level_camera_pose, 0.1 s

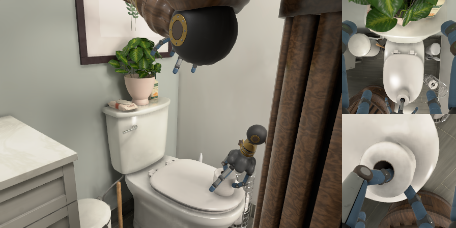R 295 643 1004, -22 93 28, 58 36 -73, 30, tips 0 -24 179, 130 0 169, 0 25 180, -130 0 169. L 17 130 1234, -40 89 21, -7 -26 96, 195, tips 0 109 179, 110 0 179, 0 -109 179, -110 0 179. Camera 1167, 1 31 95, 100 -2 0
R574661501478593528558536427030t500500500i500500500m500500500r500500500 L504532559460589521493474596195t500500500i500500500m500500500r500500500

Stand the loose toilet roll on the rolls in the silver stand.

R574657502478593528557536426015t500507497i492500505m500488495r508500505 Lt500500501
